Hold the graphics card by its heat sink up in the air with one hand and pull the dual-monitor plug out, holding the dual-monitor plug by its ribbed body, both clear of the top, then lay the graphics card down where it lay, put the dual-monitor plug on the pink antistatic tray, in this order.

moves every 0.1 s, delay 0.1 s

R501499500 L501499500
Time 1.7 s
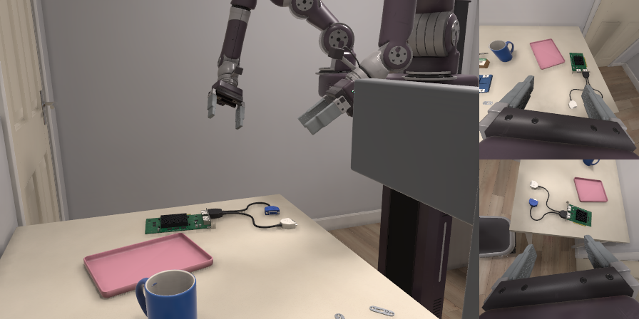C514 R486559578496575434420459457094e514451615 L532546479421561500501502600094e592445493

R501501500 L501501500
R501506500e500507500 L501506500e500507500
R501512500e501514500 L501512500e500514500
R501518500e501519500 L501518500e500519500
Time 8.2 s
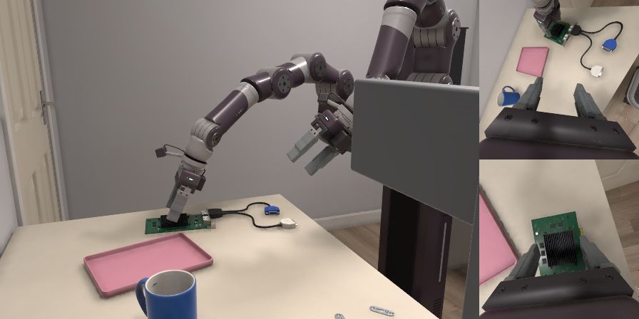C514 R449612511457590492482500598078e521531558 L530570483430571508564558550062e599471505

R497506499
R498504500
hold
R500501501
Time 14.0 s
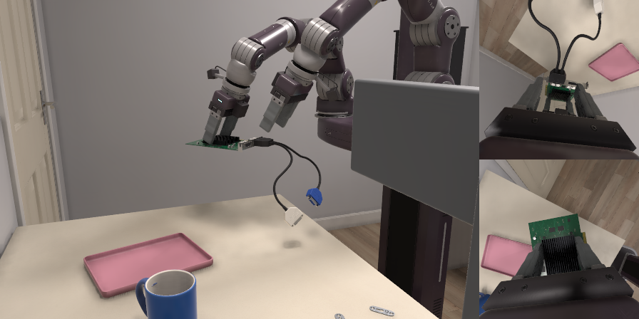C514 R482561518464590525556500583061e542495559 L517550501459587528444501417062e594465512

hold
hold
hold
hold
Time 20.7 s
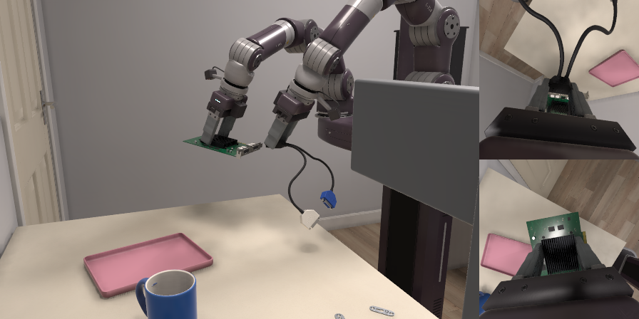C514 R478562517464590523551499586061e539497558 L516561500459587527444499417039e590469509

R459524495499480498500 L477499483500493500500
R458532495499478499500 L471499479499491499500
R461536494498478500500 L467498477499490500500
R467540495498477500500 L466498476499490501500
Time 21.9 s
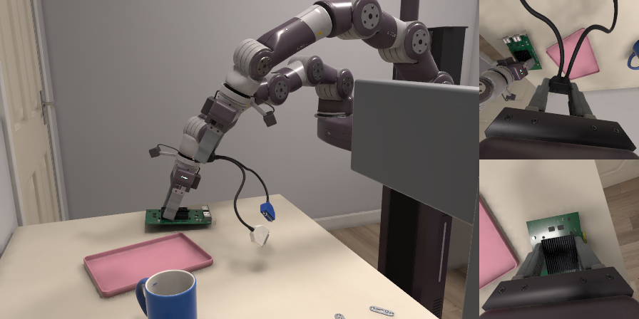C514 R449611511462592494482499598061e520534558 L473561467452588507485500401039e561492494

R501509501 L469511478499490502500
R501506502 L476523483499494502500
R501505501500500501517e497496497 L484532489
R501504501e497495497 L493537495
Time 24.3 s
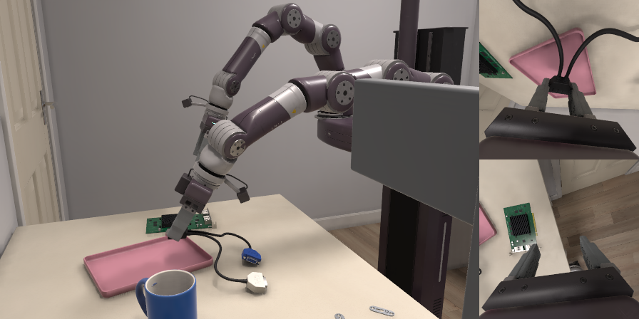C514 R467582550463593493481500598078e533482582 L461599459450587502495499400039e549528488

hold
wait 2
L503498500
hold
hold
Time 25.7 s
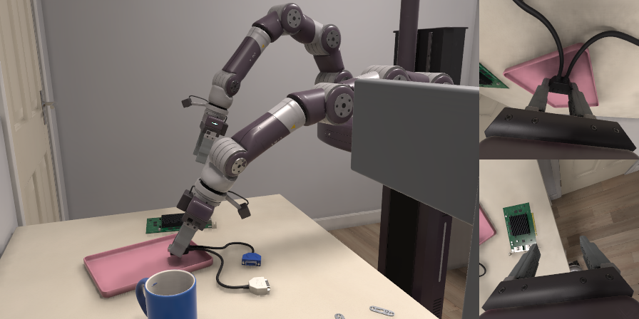C514 R467582550463593493482500598078e533482582 L462611460450587503495500400039e549537488

L502506501
hold
hold
hold
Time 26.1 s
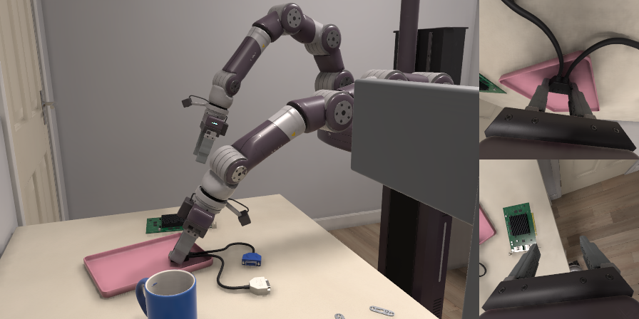C514 R467582550463593493482500598078e533482582 L462613460450587502496500400039e549539488

hold
hold
L501501500500500500510
L501501500500500500507
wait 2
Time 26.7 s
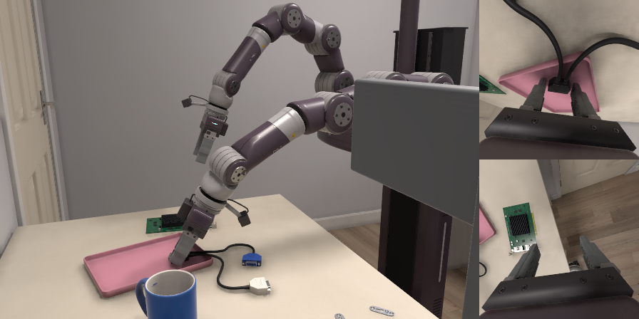C514 R467582550463593493482500598078e533482582 L462613460450587502495500400046e549540488

L503497501
L505492501
L510483500500500500516
L516473501500500500500
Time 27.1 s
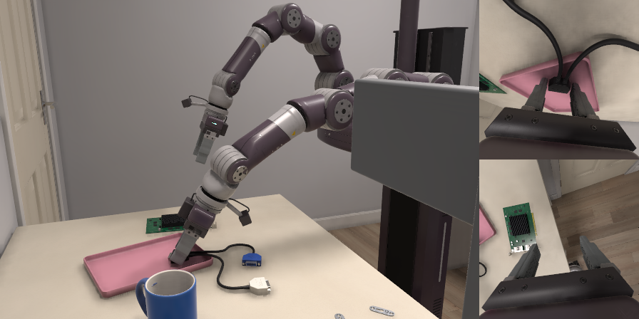C514 R466582550463593493482500598078e533482582 L463611460450587502496500400046e550533487

L520466504
L522462507
L522461510
L521461512
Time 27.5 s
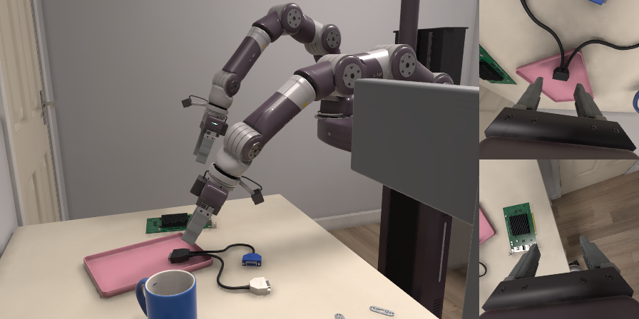C514 R467582550463593493482500598078e533482582 L471597462449586502496500400062e556511490

L518466513
L513475511
L507486507
L503494503
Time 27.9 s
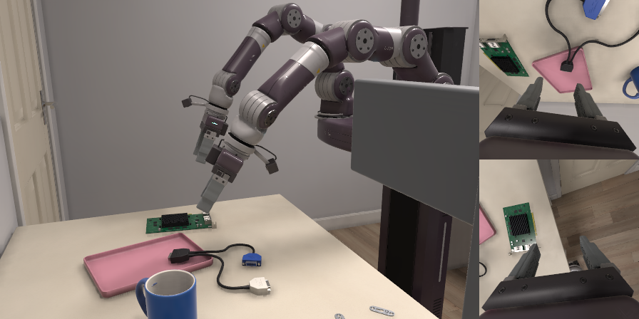C514 R467582550463593493482500598078e533483582 L478584466450586502496500400062e561499493

hold
hold
hold
hold
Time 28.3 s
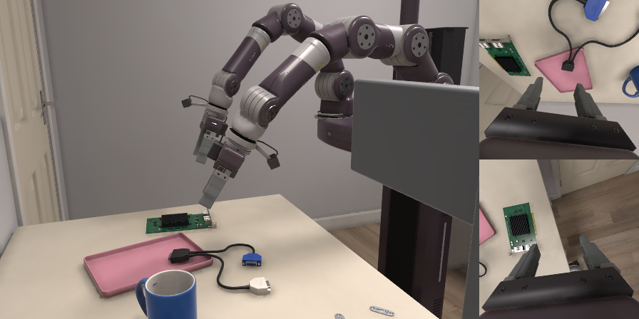C514 R467582550463593493482500598078e533482582 L478584466450587502496500400062e561499493

hold
hold
hold
hold
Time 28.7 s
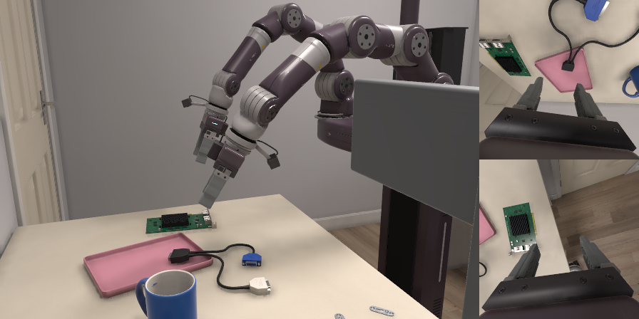C514 R467582550463593493482500598078e533482582 L478584467450587502496500400062e561499493

hold
hold
hold
hold
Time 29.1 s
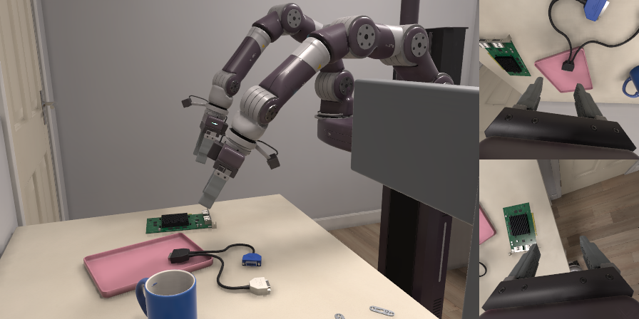C514 R467582550463593493482500598078e533482582 L478584467450587502496500400062e561499493

done
